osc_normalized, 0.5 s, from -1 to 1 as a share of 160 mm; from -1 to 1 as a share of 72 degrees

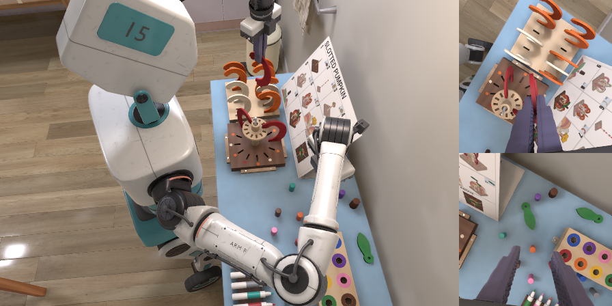R 443 -280 304, 14 0 -99, 0 -100 0, 47. L 464 163 361, 1 1 -100, 93 37 1, 5. Base. Camera 83 -537 1138, 16 47 -87, 91 -41 -6

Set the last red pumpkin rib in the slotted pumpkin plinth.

[0.000, 0.000, 0.000, 0.000, 0.000, 0.000, 0.27, -0.348, -0.442, -0.010, -0.003, -0.003, -0.465, 1.00, 0.000, 0.000, 0.000]
